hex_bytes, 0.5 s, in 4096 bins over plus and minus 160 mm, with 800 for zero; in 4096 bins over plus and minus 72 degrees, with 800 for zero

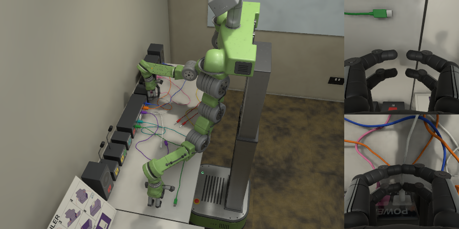R -163 1356 1572, 24 97 -6, -22 -1 -98, 0, tips 18 -5 131, 18 5 132, -18 9 131, -18 -8 132. L -125 1322 768, 0 100 0, -23 0 -97, 13, tips 19 15 130, 18 -15 131, -18 -15 130, -18 15 131. Base. Camera 2249, -3 70 72, 100 4 0

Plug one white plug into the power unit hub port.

874802862800800800FEE7FF7BC82E80085B8618008528528007AD8547EA7FF806800800800E47800800800800800800800800800800800800804800802
